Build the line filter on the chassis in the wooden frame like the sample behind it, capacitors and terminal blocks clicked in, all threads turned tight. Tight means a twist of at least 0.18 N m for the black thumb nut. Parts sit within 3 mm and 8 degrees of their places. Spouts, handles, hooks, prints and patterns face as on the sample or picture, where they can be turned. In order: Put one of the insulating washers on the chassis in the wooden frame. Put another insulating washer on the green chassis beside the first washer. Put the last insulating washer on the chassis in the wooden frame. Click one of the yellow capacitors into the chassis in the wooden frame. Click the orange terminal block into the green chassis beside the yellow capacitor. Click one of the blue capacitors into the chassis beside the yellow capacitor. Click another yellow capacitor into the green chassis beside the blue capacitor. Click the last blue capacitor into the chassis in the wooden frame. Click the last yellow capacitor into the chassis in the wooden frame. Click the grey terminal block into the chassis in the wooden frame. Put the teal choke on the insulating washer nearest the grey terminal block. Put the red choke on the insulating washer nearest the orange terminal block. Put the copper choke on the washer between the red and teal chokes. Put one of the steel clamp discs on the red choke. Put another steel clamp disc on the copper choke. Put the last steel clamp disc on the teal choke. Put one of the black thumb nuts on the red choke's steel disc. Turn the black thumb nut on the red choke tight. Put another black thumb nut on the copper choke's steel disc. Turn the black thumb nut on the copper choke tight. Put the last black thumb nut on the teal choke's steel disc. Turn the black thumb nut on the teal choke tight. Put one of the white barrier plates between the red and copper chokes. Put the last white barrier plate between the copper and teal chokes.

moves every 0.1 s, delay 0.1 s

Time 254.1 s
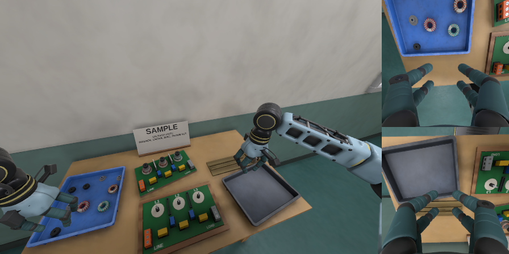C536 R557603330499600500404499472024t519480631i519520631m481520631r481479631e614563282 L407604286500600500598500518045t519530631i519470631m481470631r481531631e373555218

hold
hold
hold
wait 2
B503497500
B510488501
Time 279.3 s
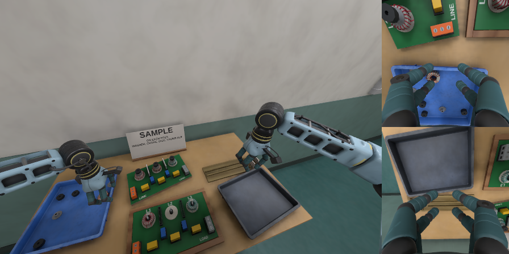C536 R558604331500600500404500472024t519480631i519520631m481520631r481479631e615562281 L415626315501600500526500404042t519529631i519471631m481471631r481529631e379551251

L466518512500501501500
L480515507
L490509503
hold
hold
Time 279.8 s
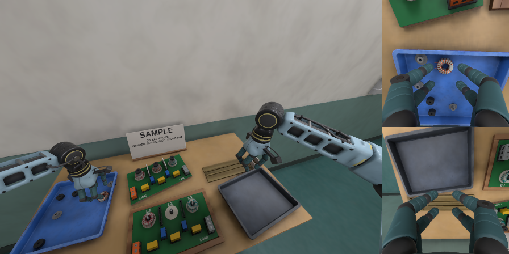C536 R558604331500600500404500472024t519480631i519520631m481520631r481479631e615562281 L404632320500600500525500403042t519529631i519471631m481471631r481529631e379554251

hold
L502508500
L502516500500501500500
L502521500
L501520499
L501517499
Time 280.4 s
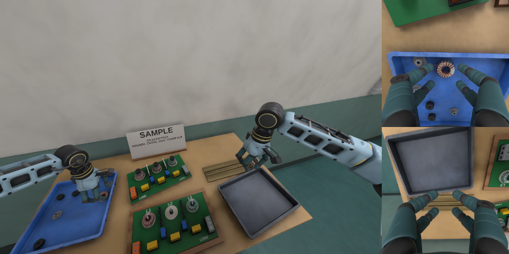C536 R558604331500600500404500472024t519480631i519520631m481520631r481479631e615562281 L404636320500600500524500403042t519529631i519471631m481471631r481529631e380555252

L501513499
L500509499
L500505499
hold
hold
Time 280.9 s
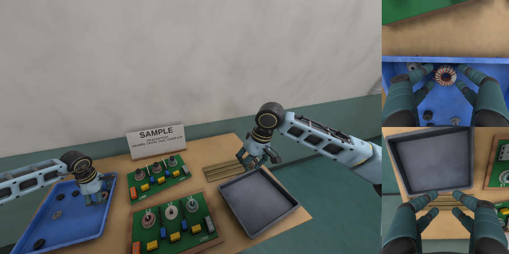C536 R558604331500600500404500472024t519480631i519520631m481520631r481479631e615562281 L404642320500600500524500403042t519529631i519471631m481471631r481529631e380557254

hold
Lt500488500i500512500m500512500r500488500
hold
Li500509500m500509500r500491500
Lt500497499i500506498m500506498r500493498
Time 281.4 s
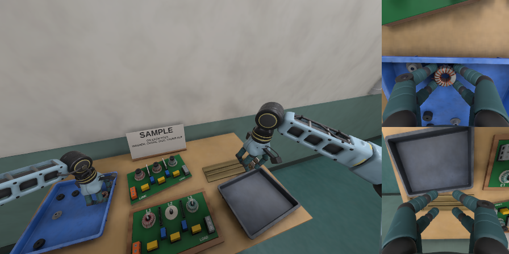C536 R558604331500600500404500472024t519480631i519520631m481520631r481479631e615562281 L404643320500600500524500403026t519521632i519479632m481479632r481521632e380558254

Lt500493497i500513495m500514495r500486495
Lt499488495i500520492m500520492r500480492
Lr500481492
Li500518493
Lt500490496
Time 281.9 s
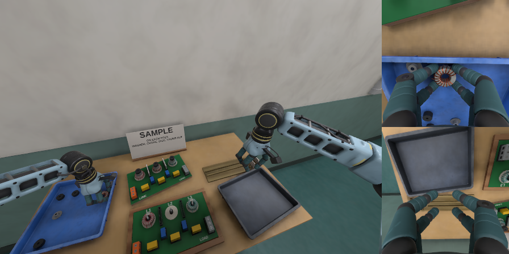C536 R558604331500600500404500472024t519480631i519520631m481520631r481479631e615562281 L404643320500600500524500403022t519519630i519480631m481480631r481519631e380558254

hold
hold
L500495499
L500490499
L500479499e499490497
